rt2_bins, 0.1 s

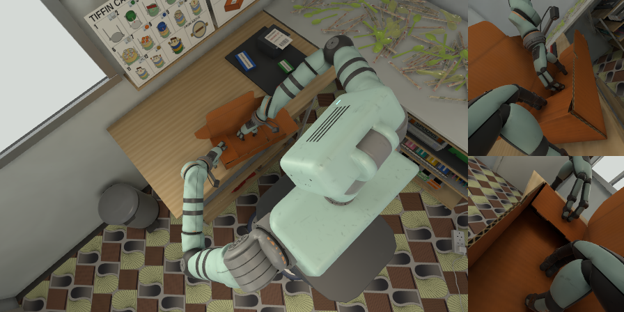R 429 -77 775, 0 0 -100, 43 90 0, 37, tips 12 13 105, 18 63 105, 3 63 105. L 428 80 817, 13 -21 -97, -34 91 -24, 81, tips 13 9 103, 17 -85 105, 4 -88 105. Base. Camera 67 208 1764, 32 -17 -93, -66 -75 -9

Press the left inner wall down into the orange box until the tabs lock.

0 128 128 128 128 128 128 78 128 128 128 128 129 127 128 128 128 131 126 127 120 129 116 26 128 127 128 128 128 128 128 128 128 128 128 128
